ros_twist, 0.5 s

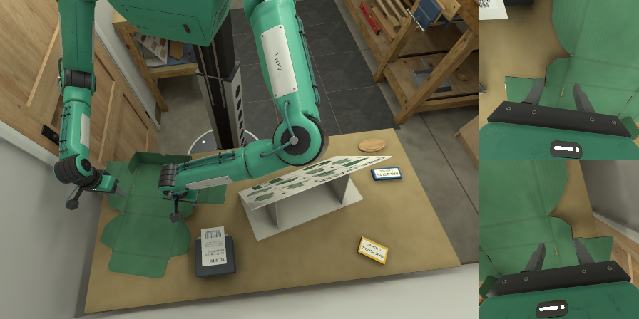R 558 -142 64, -2 8 -100, 21 -98 -8, 57. L 502 122 62, 1 -8 -100, 21 -97 8, 58. Base. Camera 668 437 876, -42 -20 -89, -33 94 -6

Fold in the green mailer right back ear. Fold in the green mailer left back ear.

right_twist: {linear: {x: -0.012, y: 0.053, z: 0.027}, angular: {x: 0.45, y: 0.09, z: -0.01}}
right_gripper: {position: 0.056}
left_twist: {linear: {x: 0.010, y: -0.054, z: 0.029}, angular: {x: -0.46, y: -0.10, z: 0.00}}
left_gripper: {position: 0.056}
cmd_vel: {linear: {x: 0.000, y: 0.000}, angular: {z: 0.000}}
